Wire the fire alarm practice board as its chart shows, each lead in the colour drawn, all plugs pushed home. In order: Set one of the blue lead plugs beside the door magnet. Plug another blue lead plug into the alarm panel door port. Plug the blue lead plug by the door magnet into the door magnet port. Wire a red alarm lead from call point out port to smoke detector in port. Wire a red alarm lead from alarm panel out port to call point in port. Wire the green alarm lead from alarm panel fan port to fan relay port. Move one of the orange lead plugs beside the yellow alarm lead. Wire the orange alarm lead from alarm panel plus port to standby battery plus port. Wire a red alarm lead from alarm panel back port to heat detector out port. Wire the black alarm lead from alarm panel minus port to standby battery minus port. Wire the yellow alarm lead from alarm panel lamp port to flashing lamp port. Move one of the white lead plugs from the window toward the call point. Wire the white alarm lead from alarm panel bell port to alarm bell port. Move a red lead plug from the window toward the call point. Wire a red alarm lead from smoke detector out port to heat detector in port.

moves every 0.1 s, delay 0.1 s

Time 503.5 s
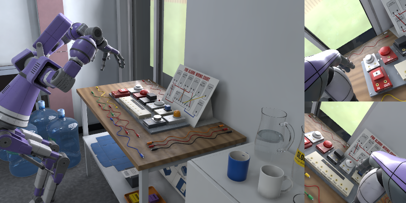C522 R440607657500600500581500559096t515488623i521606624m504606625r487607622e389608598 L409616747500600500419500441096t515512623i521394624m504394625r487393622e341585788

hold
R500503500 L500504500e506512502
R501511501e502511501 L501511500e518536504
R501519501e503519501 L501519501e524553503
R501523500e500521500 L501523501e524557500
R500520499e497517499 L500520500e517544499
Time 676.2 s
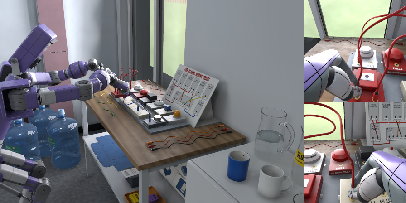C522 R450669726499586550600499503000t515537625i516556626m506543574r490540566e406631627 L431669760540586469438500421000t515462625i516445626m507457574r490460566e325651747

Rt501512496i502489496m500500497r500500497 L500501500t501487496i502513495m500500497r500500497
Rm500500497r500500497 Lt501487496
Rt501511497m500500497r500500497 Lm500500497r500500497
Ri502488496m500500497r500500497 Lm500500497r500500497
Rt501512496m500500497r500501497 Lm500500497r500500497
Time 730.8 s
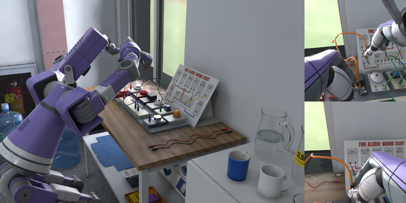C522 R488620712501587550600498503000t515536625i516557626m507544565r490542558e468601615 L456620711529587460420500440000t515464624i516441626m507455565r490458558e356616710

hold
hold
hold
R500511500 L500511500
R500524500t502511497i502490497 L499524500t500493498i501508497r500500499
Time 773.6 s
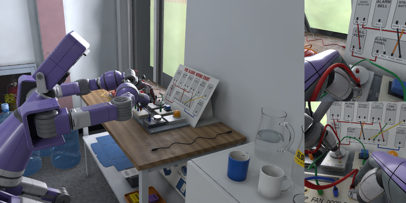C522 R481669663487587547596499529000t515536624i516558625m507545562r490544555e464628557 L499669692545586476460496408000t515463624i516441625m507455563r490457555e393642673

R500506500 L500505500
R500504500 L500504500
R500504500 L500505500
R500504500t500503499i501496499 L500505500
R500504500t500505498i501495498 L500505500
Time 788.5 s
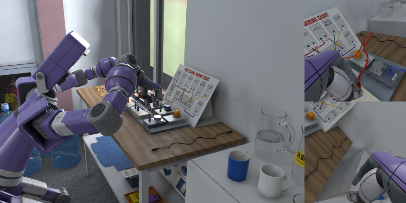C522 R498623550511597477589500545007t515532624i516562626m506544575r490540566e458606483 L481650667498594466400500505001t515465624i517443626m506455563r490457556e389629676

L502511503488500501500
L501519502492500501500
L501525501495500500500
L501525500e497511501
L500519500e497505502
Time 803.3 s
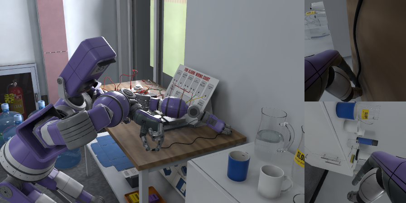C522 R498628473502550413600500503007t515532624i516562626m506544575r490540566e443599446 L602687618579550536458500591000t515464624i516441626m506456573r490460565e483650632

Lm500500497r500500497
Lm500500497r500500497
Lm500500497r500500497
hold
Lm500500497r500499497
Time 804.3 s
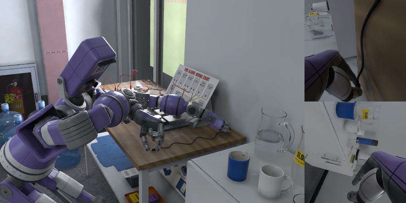C522 R498628473502550413600500503007t515532624i516562626m506544575r490540566e443599446 L600683617579550536458500591000t515463624i516442625m507456564r490459557e481647636

L478458487t501494498i501507498m500500502e488482524
L476458486499499500500t501492498i501508498e489486520
L475457486t501491497i501509497m499500500e488486518
L475457485500499501500t501490497i502510497m500500499r500500499
L476457485500499501500t501489496i502511496m500500498
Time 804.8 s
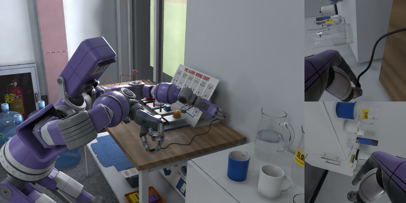C522 R498628473502550413600500503007t515532624i516562626m506544575r490540566e443599446 L588661611579550537457501590000t515464624i516442626m506456565r490458558e475638648

L475458484t501488496i502512495
L472464484500499500500m500499499r500499499
L467472481500497500500i502512496
L461483477500496501500
L458490474500495501500
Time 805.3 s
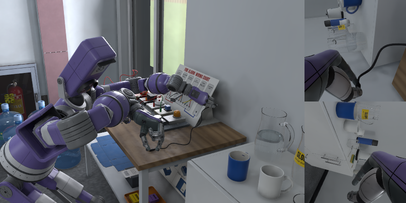C522 R498628473502550413600500503007t515532624i516562626m506544575r490540566e443599446 L573641602577550539455500589000t515464624i516442625m507455563r490457556e472632652

L456493474500495500500e499494501
L455494473500495500500
L455494473500494501500
L455494472500494501500
L457493473500495501500
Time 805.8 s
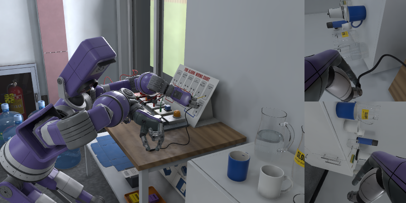C522 R498628473502550413600500503007t515532624i516562626m506544575r490540566e443599446 L547636587573550547446500584000t515464624i516442626m507455563r490457556e472630652

L461494477500495501500
L469496481500496501500
L480498487e508492489
L492499494501499501500
L498500499t502491497i501508497
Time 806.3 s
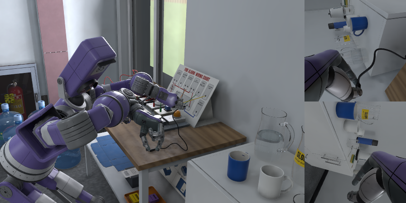C522 R498628473502550413600500503007t515532624i516562626m506544575r490540566e443599446 L531634578570550551441500581000t515464624i516442626m507455563r490457556e478627645

Lt501494498i500505498m500501501r500501501
Lm500501502r500501502
Lt501495499m500501502r500501502
L500500499i501507498m500500502r500501502
hold
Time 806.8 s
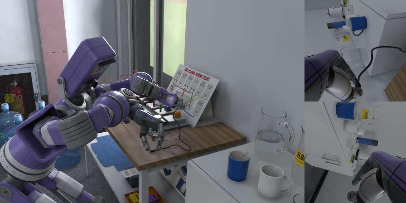C522 R498628473502550413600500503007t515532624i516562626m506544575r490540566e443599446 L531634578569550552440500580000t515464624i516441625m507456565r490458558e478626644

L500501499
hold
hold
hold
hold
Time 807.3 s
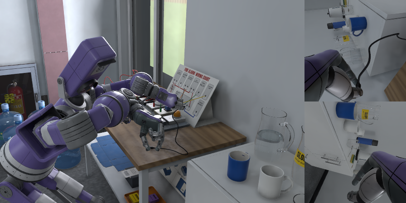C522 R498628473502550413600500503007t515532624i516562626m506544575r490540566e443599446 L531634578569550552440500580001t516464625i516442625m507455566r490458559e478626644

hold
hold
B499500501
B497500506
B493501517
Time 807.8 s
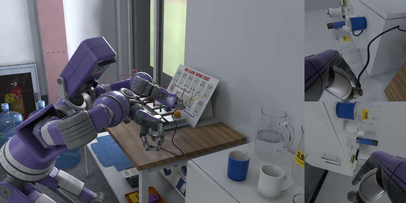C522 R498629473503550413600500503007t515532624i516562626m506544575r490540566e443599446 L531634578569550552440499580001t516464625i516442625m507455566r490458559e478626644

L499499500 B488502531
B483502545
Lt500494498 B478502555
B474502564
B472502569
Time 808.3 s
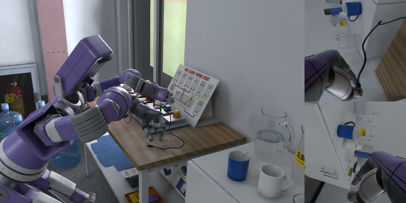C522 R501629493515550415598500518007t515532624i516562626m506544575r490540566e450599456 L518634601561550562429500570001t516464625i516442625m507455566r490458559e459626657

B470502576
B469502578
B470502575
B472502571
B474502565
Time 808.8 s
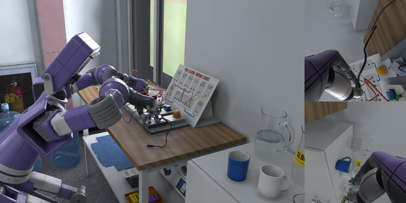C522 R497628530538550422590500544007t515532624i516562626m506544575r490540566e458599480 L484634638542550576412500548001t515464624i516442625m507455566r490458559e413626675

B478501556
B482501546
B487501534
B492501520
hold
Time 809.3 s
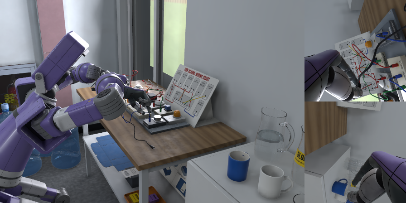C522 R490628551551550430581500559007t515532624i516562626m506544575r490540566e461599497 L458634656528550582405500532001t515464624i516442625m507455566r490458559e378626681

hold
hold
hold
hold
hold
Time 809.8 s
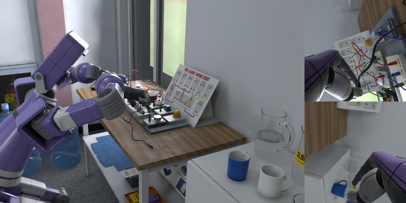C522 R490628552551550430580500559007t515532624i516562626m506544575r490540566e461599498 L457634656527550582405500532001t515464624i516442625m507455566r490458559e376626681

hold
hold
hold
hold
R501509507500499500500 Lt499494498
R502520515500498500500
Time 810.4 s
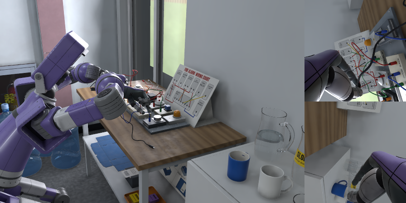C522 R490628552552550430580500559007t515532624i516562626m506544575r490540566e461599498 L457634656527550582405500532001t515464624i516442625m507455566r490458559e376626681

R504532524500497500500
R505540530500496500500
R506544533500495500500e512517532
R506546534500495500500e510516533
R505546532501494500500
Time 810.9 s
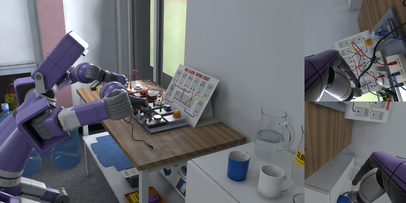C522 R492643563555550433577501563007t515532624i516562626m506544575r490540566e466605511 L457634656527550582405500532000t514464624i516442625m507455566r490458559e376626681

R504549529501493500500
R503550522501494500500
R502547515501495500500e504525517
R501538508e502517512
R500527502e501514507
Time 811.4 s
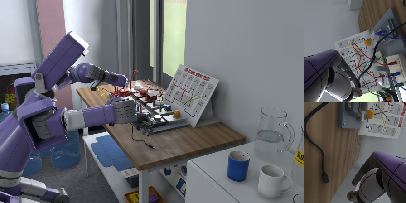C522 R495671579561550439570500571007t515532624i516562626m506544575r490540566e470618525 L457634656527550582405500532000t514464624i516442625m507455566r490458559e376626681

R500514499500499500500
hold
hold
hold
hold
Lt501494499
